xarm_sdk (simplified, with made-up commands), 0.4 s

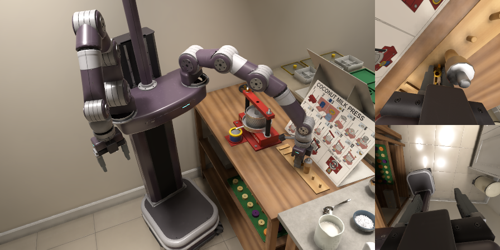R 282 -319 1098, 1 0 -100, -1 -100 0, 78. L 520 409 783, 0 0 -100, 30 -95 0, 20. Base. Camera 1081 -462 1831, -68 38 -63, 56 82 -11
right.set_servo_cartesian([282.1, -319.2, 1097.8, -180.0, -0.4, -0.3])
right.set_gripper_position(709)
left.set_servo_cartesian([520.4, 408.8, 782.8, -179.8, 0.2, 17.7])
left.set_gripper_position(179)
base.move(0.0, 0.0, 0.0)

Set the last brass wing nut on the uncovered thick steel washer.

right.set_servo_cartesian([282.0, -319.1, 1097.9, -179.9, -0.5, -0.3])
left.set_servo_cartesian([488.5, 430.8, 847.7, -179.9, 0.1, 22.6])
left.set_gripper_position(0)
